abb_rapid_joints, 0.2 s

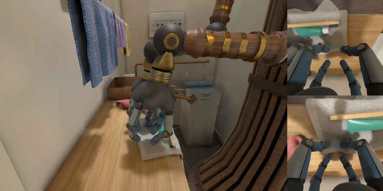R joints -34 11 -6 77 -7 -79 -4, 562 98 885, 21 0 -98, 69 71 14, 50, tips 0 -35 179, 34 0 178, 0 35 179, -34 0 179. L joints 4 -8 -3 104 0 -82 -46, 542 245 920, 23 0 -97, -69 71 -16, 51, tips 0 35 179, 35 0 179, 0 -36 179, -36 0 179. Torso joints 667. Base. Camera 534 632 1202, 3 -93 -36, -100 -2 -3
T_ROB_R: MoveAbsJ [-33.8,11.3,-6.2,77.3,-6.7,-79.4,-4.3], vmax, fine, tool0;
T_ROB_R: g_MoveTo 50.1;
T_ROB_R: Set_thumb [0.0,-34.8,178.6];
T_ROB_R: Set_index [34.2,-0.4,178.1];
T_ROB_R: Set_middle [-0.2,35.0,178.5];
T_ROB_R: Set_ring [-34.3,-0.1,179.0];
T_ROB_L: MoveAbsJ [4.2,-8.0,-3.4,103.7,-0.5,-82.3,-45.8], vmax, fine, tool0;
T_ROB_L: g_MoveTo 50.9;
T_ROB_L: Set_thumb [0.0,34.9,179.1];
T_ROB_L: Set_index [35.5,0.0,178.6];
T_ROB_L: Set_middle [-0.1,-35.6,178.6];
T_ROB_L: Set_ring [-35.6,0.1,178.7];
Set_torso [667.4];
Set_base [0.0,0.0,0.0];

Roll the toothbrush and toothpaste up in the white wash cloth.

T_ROB_R: MoveAbsJ [-33.8,11.2,-6.2,77.1,-6.7,-79.1,-4.3], vmax, fine, tool0;
T_ROB_R: g_MoveTo 55.7;
T_ROB_R: Set_thumb [0.0,-39.7,180.3];
T_ROB_R: Set_index [38.1,0.3,179.5];
T_ROB_R: Set_middle [-0.2,35.1,179.0];
T_ROB_R: Set_ring [-34.5,-0.1,179.3];
T_ROB_L: MoveAbsJ [4.1,-6.9,-3.4,101.6,-0.6,-81.7,-45.6], vmax, fine, tool0;
T_ROB_L: Set_thumb [0.0,35.8,179.1];
T_ROB_L: Set_index [36.1,0.0,178.7];
T_ROB_L: Set_middle [-0.1,-35.5,178.7];
T_ROB_L: Set_ring [-36.2,0.1,178.8];
Set_base [-0.2,-0.3,0.0];
